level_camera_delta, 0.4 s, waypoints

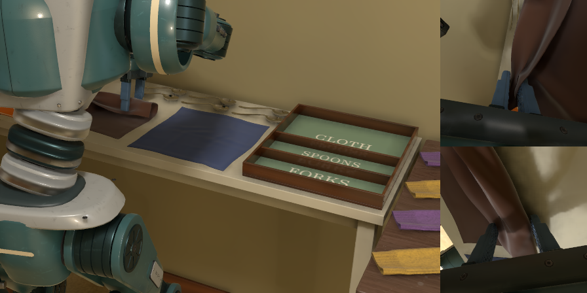R -218 692 1543, -10 97 -24, 41 26 87, 51. L -339 677 1577, 42 32 85, -14 95 -29, 13. Base. Camera 719, 0 46 89, 100 -1 0

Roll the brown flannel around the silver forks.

R500504501500500500492 L500500500500500499496 B500500500
